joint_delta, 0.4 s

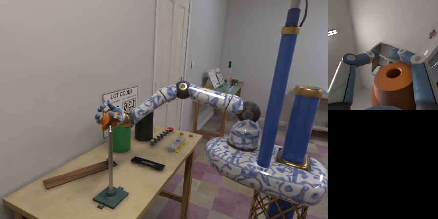R joints -12 72 35 65 90 80 62, 511 509 390, -25 86 44, -42 31 -85, 35, tips 0 -18 146, 19 14 147, -32 16 147. Torso joints 585. Base. Camera -125 1082 651, 50 -82 -28, -84 -54 6

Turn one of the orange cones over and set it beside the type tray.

R506437488552521474413485t500500500i494501498m515497497 B500500500
